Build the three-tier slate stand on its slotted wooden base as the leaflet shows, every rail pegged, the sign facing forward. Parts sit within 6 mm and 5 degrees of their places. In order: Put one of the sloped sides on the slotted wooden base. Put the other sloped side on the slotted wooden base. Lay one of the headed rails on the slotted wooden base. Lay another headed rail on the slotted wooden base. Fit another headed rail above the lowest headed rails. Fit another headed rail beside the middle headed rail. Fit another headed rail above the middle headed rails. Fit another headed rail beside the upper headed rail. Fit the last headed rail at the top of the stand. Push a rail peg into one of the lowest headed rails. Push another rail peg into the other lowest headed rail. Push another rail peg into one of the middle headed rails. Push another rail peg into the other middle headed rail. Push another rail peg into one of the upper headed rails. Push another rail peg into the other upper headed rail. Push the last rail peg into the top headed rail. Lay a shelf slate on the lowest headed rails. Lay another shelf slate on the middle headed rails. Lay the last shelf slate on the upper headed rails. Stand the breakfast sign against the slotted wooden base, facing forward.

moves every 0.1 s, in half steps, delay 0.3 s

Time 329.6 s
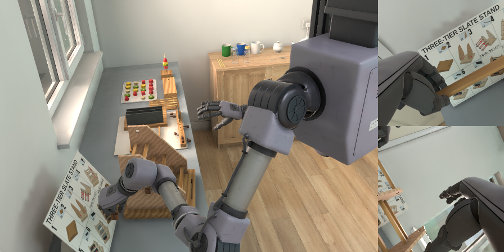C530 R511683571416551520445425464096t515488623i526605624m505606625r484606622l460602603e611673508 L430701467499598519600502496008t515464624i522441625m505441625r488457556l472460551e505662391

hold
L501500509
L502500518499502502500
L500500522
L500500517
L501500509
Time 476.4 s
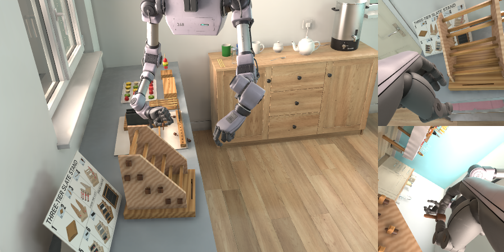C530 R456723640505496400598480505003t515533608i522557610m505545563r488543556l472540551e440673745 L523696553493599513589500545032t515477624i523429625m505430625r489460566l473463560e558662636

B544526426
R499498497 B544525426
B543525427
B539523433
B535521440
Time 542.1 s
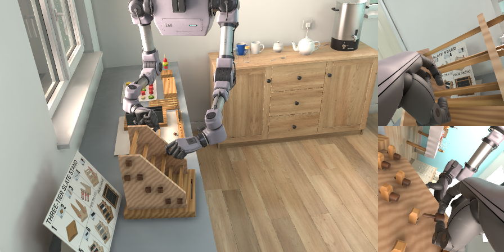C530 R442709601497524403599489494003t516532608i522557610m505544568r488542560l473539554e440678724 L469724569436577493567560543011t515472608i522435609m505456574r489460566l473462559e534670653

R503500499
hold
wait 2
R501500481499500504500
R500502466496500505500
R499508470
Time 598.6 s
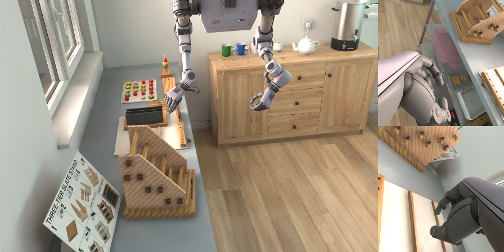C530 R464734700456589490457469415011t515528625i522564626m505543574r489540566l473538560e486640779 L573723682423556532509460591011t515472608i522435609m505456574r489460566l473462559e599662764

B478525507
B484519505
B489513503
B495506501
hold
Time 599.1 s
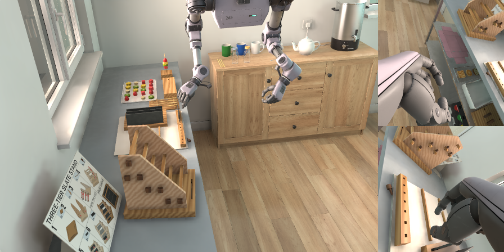C530 R481734714457589488460469414011t515528625i522564626m505543574r489540566l473538560e501640795 L590723700422556529505460591011t515472608i522435609m505456574r489460566l473462559e614662783

hold
hold
hold
R501522503
R502544505
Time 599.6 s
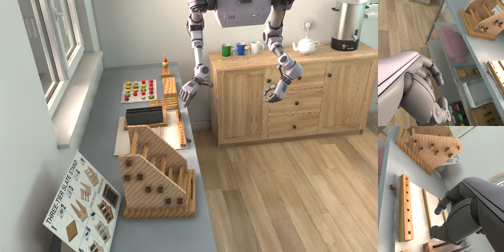C530 R483734716456589488460469414011t515528625i522564626m505543574r489540566l473538560e504640798 L592723702422556529505460591011t515472608i522435609m505456574r489460566l473462559e617662787

R503568510
R502580511
R501570509
R502550505
R502526505
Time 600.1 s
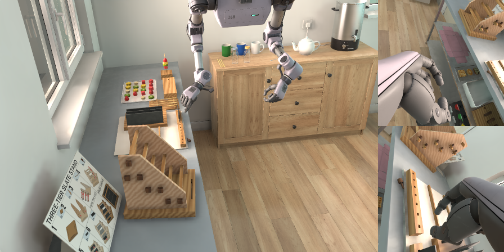C530 R483745717456589488460469414011t515528625i522564626m505543574r489540566l473538560e503645794 L593723702422556529505460591011t515472608i522435609m505456574r489460566l473462559e617662787

R501508503
hold
hold
R501500498500498500500
R500500500
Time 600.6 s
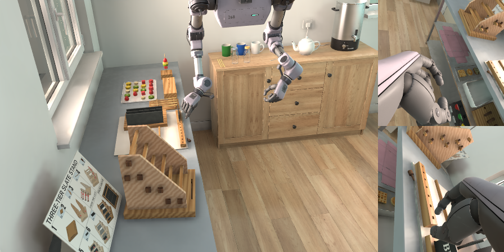C530 R484754719456589488460469414011t515528625i522564626m505543574r489540566l473538560e503651789 L593723702422556529505460591011t515472608i522435609m505456574r489460566l473462559e617662787

R496512500
R494532500
R490548498
R488556498501498498500
R485546499
R483524500
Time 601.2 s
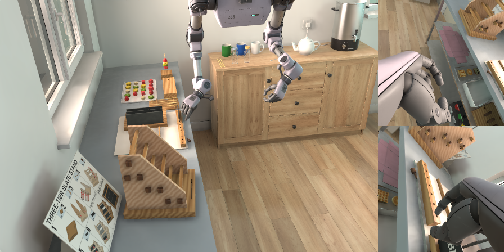C530 R483759718457589488461469413011t515528625i522564626m505543574r489540566l473538560e502653787 L593723702422556529505460591011t515472608i522435609m505456574r489460566l473462559e617662787

R483510500
R483502500
R484500498
R477500500
R472500500i500504501
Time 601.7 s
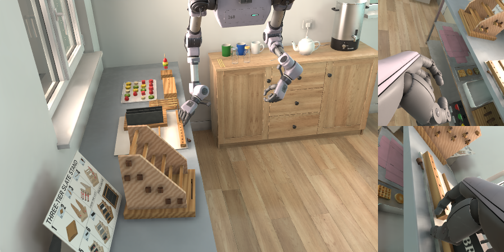C530 R479767718457590487461469413010t515528625i522563625m505543574r489540566l473538560e499659780 L593723702422556529505460591011t515472608i522435609m505456574r489460566l473462559e617662787

R470500501
R475500499i501505501
R479500498i501505501
R484492498i501506501
R489480500
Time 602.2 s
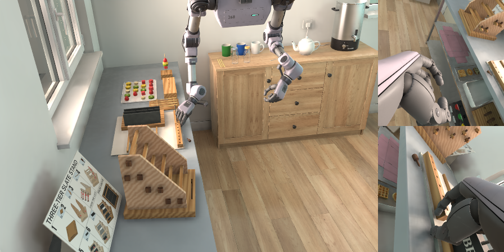C530 R475767718458590487462469413010t515528625i522562625m505543574r489540566l473538560e496659779 L593723702422556529505460591011t515472608i522435609m505456574r489460566l473462559e617662787

R497468501i501507502
R504462500
R506466500i500505501
Ri500500499
Ri500497499
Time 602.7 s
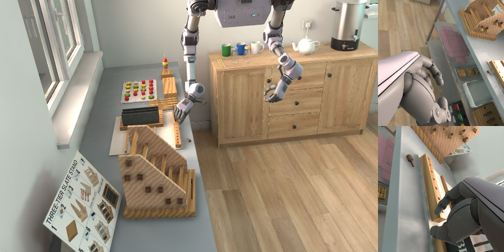C530 R473762717458590488461470413011t515528625i522566626m505543574r489540566l473538560e494656782 L593723702422556529505460591011t515472608i522435609m505456574r489460566l473462559e617662787

R501500498i500496500
Ri500497500
hold
R502504501
R506520500
R508536501
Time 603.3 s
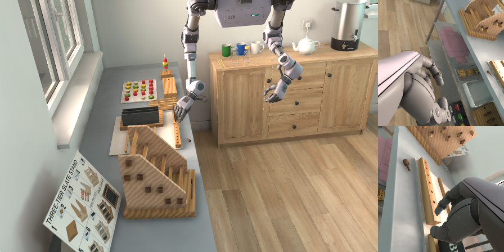C530 R474759717457590488461470413011t515528625i522565626m505543574r489540566l473538560e495654785 L593723702422556529505460591011t515472608i522435609m505456574r489460566l473462559e617662787

R500536500
R490526498
R484514498
R481504499
R481500499
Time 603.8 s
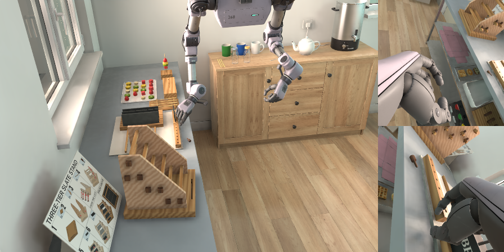C530 R475765717457589487461469413011t515528625i522564626m505543574r489540566l473538560e496658781 L593723702422556529505460591011t515472608i522435609m505456574r489460566l473462559e617662787

R478498500
R482488502i500504501
R489474502
R501464503i501505501
R508462501i501505501
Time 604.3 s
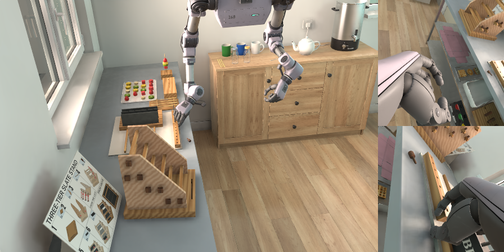C530 R471766717458590487462470413010t515528625i522561625m505543574r489540566l473538560e493658779 L593723702422556529505460591011t515472608i522435609m505456574r489460566l473462559e617662787

R506474500
Ri500499500
hold
hold
Rt500499500i500501500
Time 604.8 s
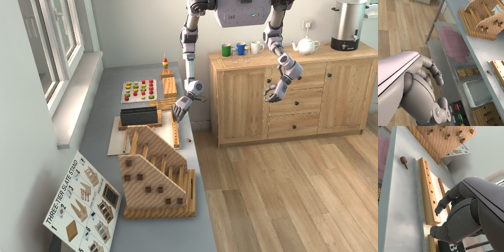C530 R472759717458590488461470413012t515528625i522567626m505543574r489540566l473538560e493654784 L593723702422556529505460591011t515472608i522435609m505456574r489460566l473462559e617662787

Rt500491501i501511502
Rt500476501i502522502
Rt500470500i503533500
Rt500470498i502526498
Rt500481497
Rt500490498i501507498
Rt500495499
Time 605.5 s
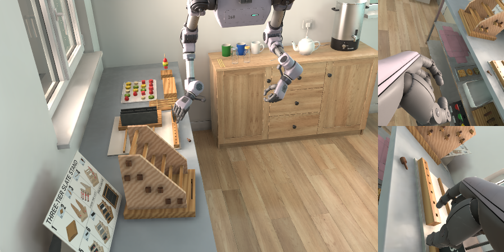C530 R472759717457590488461469413042t515508626i524587628m505543574r489540566l473538560e493654784 L593723702422556529505460591011t515472608i522435609m505456574r489460566l473462559e617662787

hold
hold
hold
R501476496505504508500t500508502i500497501
R503450493510506519500t500512502i499493501
R499436491517508524500t500514501i499490501
